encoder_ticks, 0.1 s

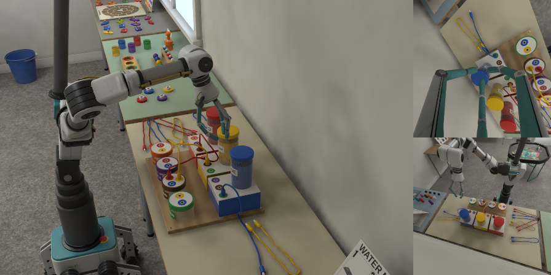R joints 6 133 13 90 -57 80 70, 561 -428 366, 27 -13 -95, -46 85 -24, 28, tips 0 -20 199, 18 10 199, -18 10 199. Torso joints 202. Base. Camera 163 -1726 1224, 22 81 -54, 96 -28 -3
2114,3559,2196,3069,1395,2954,2839,28,0,-20,199,18,10,199,-18,10,199,202,0,0,2048

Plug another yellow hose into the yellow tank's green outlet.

2115,3554,2192,3066,1393,2954,2834,28,0,-21,199,17,10,199,-18,10,200,202,-3,-13,2059
